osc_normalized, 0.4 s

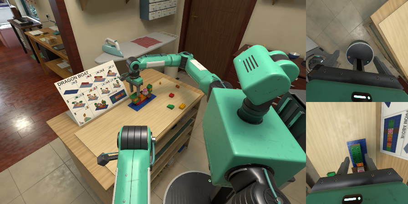R 544 -444 137, 0 1 -100, 83 -56 -1, 49. L 412 176 253, 0 0 -100, 10 -99 0, 110. Base. Camera 354 414 792, 6 -76 -65, -99 -10 3

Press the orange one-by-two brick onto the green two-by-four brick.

[-0.357, -0.322, 0.177, -0.002, 0.002, -0.039, 0.10, -0.002, 0.000, 0.001, 0.000, 0.000, 0.000, -1.00, 0.000, 0.000, 0.000]
